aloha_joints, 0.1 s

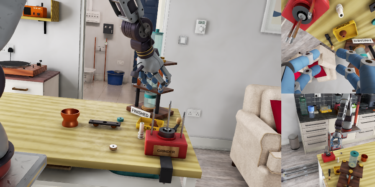R joints 40 23 116 11 5 -101, 707 -400 237, 46 -37 -81, 63 78 0, 32, tips 18 -24 146, 18 24 146, -18 24 146, -18 -24 146. Torso joints 507. Base. Camera -230 -342 454, 96 0 -26, 3 -100 10
[0.702, 0.404, 2.031, 0.184, 0.083, -1.769, 0.25, 0.018, -0.024, 0.146, 0.018, 0.024, 0.146, -0.018, 0.024, 0.146, -0.018, -0.024, 0.146, 0.507, 0.000, 0.000, 0.000]

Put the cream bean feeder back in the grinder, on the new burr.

[0.669, 0.464, 1.940, 0.086, 0.233, -1.691, 0.18, 0.018, -0.018, 0.145, 0.018, 0.015, 0.144, -0.018, 0.015, 0.144, -0.018, -0.015, 0.144, 0.507, 0.000, 0.000, 0.000]
